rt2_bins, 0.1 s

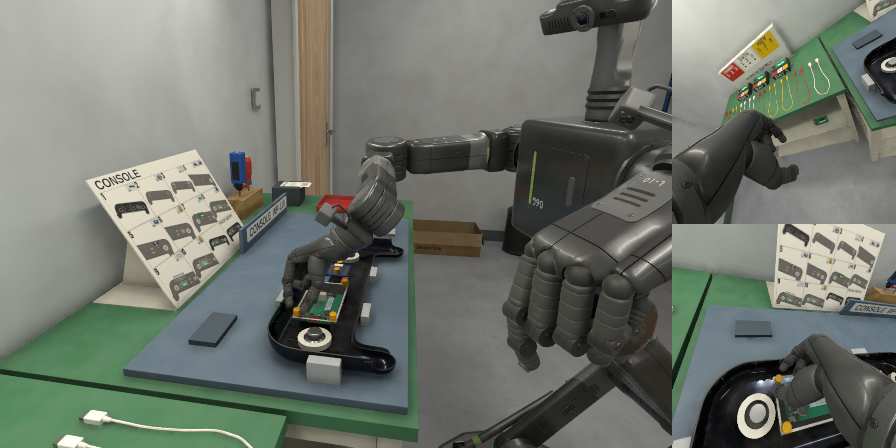R 572 50 68, 26 25 -93, 68 -73 0, 11, tips 15 29 124, 15 65 126, 6 45 72, -10 42 64, -22 40 58. L 382 451 247, 0 0 -100, -100 0 0, 24, tips 15 -19 124, 15 -74 125, 6 -43 74, -10 -40 66, -21 -39 59. Base. Camera 580 675 428, -11 -94 -32, -99 12 1

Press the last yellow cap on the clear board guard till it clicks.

0 128 128 132 128 128 128 235 128 130 128 128 125 128 128 127 130 128 126 128 129 127 129 128 128 128 128 128 128 190 128 128 128 128 128 128 128 128 128 128 128 128 128 128 128 128 128 128
